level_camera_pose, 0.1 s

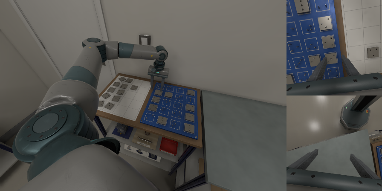R 569 328 16, 0 100 0, -72 0 69, 128. L 96 516 599, 0 100 1, -94 0 33, 58. Base. Head 44 44. Camera 579, 0 70 71, 100 0 0
R642582254500600500428500569128 L524629400500600501406500533058 B500500500 E500500

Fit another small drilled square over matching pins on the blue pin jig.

L511629406500600501406500533058
